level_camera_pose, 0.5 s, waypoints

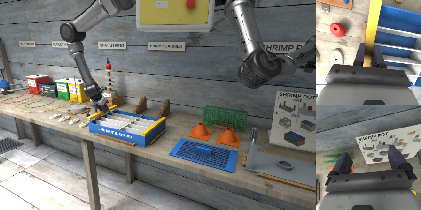R 685 124 893, 37 61 70, 88 1 -47, 94. L -351 424 1173, 22 87 44, 89 0 -45, 21. Base. Camera 532, 0 32 95, 100 0 0
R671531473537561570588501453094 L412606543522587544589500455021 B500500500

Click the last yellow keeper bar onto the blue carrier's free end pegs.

L413608544522587544589500454000
